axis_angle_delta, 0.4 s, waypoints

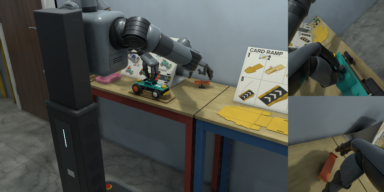R 656 -210 74, 0 1 -100, 50 -87 -1, 96, tips 17 -13 122, 29 106 123, 6 107 124, -13 40 67. L 415 -31 109, 2 -5 -100, 10 99 -4, 6, tips 17 -33 123, 24 -56 124, 6 -55 124, -14 -42 57. Base. Camera -785 -937 673, 71 57 -41, 61 -79 -4

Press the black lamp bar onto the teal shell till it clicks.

right position: 0.1 0.0 0.0; thumb: 0.0 0.0 0.0; index: 0.0 0.0 0.0; middle: 0.0 0.0 0.0; ring: 0.0 0.0 0.0
left position: -0.1 0.1 0.0; rotation: 0.09 1.00 0.00 0.3; gripper: 1.3; thumb: 0.0 0.4 0.0; index: 0.0 -0.3 0.0; middle: 0.0 -0.3 0.0; ring: 0.0 0.1 0.0
base: 0.0 0.0 0.0
